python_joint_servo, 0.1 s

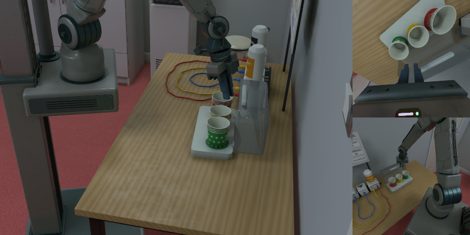R joints 49 30 30 116 -38 26 55, 516 -215 197, 23 -13 -96, 72 69 8, 13. Torso joints 550. Base. Camera 163 -1371 856, 14 84 -53, 99 -15 2
arm.servo_j([0.853, 0.528, 0.517, 2.032, -0.664, 0.450, 0.964])
arm.gripper.move(0.013)
torso.move(0.550)
base.move(0.000, 0.000, 0.000)

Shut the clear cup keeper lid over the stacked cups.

arm.servo_j([0.753, 0.565, 0.517, 1.932, -0.752, 0.497, 0.965])
arm.gripper.move(0.009)
